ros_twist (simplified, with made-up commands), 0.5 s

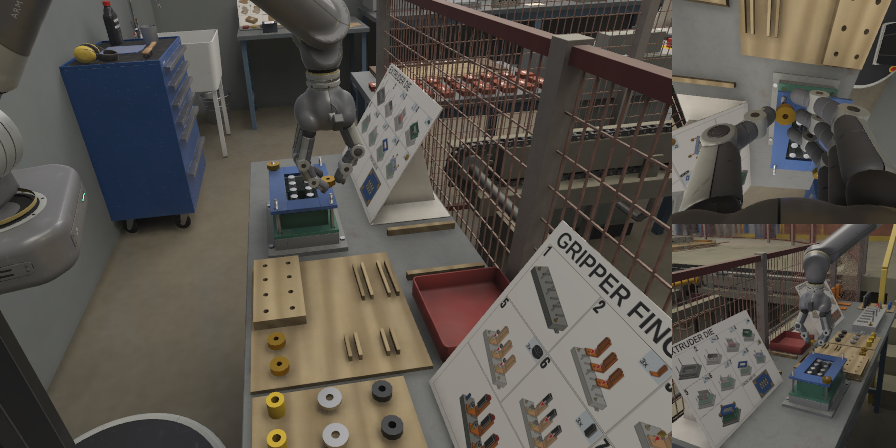R 611 42 1029, 0 0 -100, -99 15 0, 25, tips 0 -23 176, 30 17 177, 0 25 179, -30 16 177. Base. Camera 340 -745 1427, 29 80 -53, 93 -36 -4

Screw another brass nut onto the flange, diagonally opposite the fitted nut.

twist: {linear: {x: 0.008, y: 0.017, z: -0.015}, angular: {x: 0.01, y: 0.01, z: 0.08}}
gripper: {position: 0.010}
thumb: {thumb_x: 0.000, thumb_y: 0.002, thumb_z: 0.000}
index: {index_x: 0.000, index_y: 0.000, index_z: 0.000}
middle: {middle_x: 0.000, middle_y: -0.001, middle_z: 0.000}
ring: {ring_x: 0.000, ring_y: 0.000, ring_z: 0.000}
cmd_vel: {linear: {x: 0.000, y: 0.000}, angular: {z: 0.000}}
